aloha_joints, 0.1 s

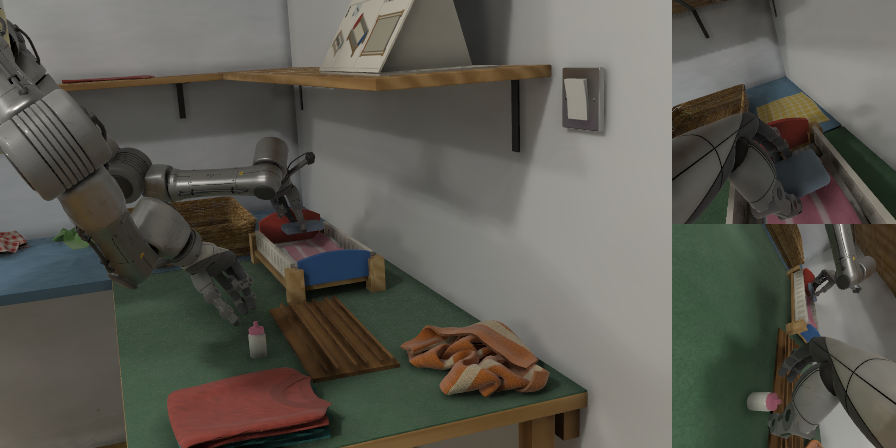R joints 28 68 -88 118 -27 -39 52, 461 -258 84, 43 -25 -87, 51 86 0, 55, tips 13 15 134, 26 87 136, 7 87 135, -11 43 71. L joints 34 9 -27 66 -18 -94 124, 722 259 109, 34 0 -94, 0 -100 -1, 51, tips 12 -8 134, 26 -74 136, 7 -74 135, -11 -47 60. Torso joints 847. Base. Camera 253 -1503 517, 30 93 -22, 95 -32 -7
[0.596, 0.160, -0.470, 1.146, -0.309, -1.646, 2.166, 0.49, 0.012, -0.008, 0.134, 0.026, -0.074, 0.136, 0.007, -0.074, 0.135, -0.011, -0.047, 0.060, 0.494, 1.185, -1.540, 2.066, -0.464, -0.675, 0.905, 0.53, 0.013, 0.015, 0.134, 0.026, 0.087, 0.136, 0.007, 0.087, 0.135, -0.011, 0.043, 0.071, 0.847, 0.000, 0.000, 0.000]

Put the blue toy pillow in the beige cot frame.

[0.589, 0.147, -0.481, 1.071, -0.315, -1.577, 2.205, 0.34, 0.012, -0.021, 0.133, 0.026, -0.068, 0.134, 0.007, -0.068, 0.134, -0.011, -0.046, 0.060, 0.467, 1.137, -1.513, 1.959, -0.501, -0.614, 0.931, 0.53, 0.013, 0.015, 0.134, 0.025, 0.086, 0.136, 0.007, 0.087, 0.135, -0.011, 0.044, 0.071, 0.847, 0.000, 0.000, 0.000]
